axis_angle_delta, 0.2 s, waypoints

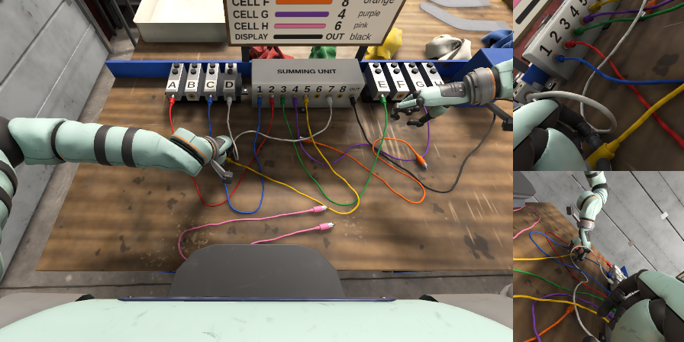R 431 -321 143, 4 29 -96, 14 94 30, 14, tips 14 21 91, 14 58 92, 5 36 62. L 408 82 9, 0 0 -100, -94 35 0, 2, tips 13 -28 90, 16 -48 92, 6 -37 54. Base. Head 0 57. Camera 111 -1 527, 45 0 -89, 0 -100 0

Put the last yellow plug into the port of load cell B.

right position: 0.0 0.0 0.0; rotation: -0.99 -0.16 -0.01 0.1; gripper: 1.4; thumb: 0.0 0.0 0.0; index: 0.0 0.0 0.0; middle: 0.0 0.0 -0.1
left position: 0.0 0.0 2.0; rotation: -0.20 0.84 -0.51 0.1; gripper: 0.0; thumb: 0.4 -2.0 -1.2; index: 0.4 2.0 -1.5; middle: 0.0 0.0 0.0
base: 0.0 0.0 0.0
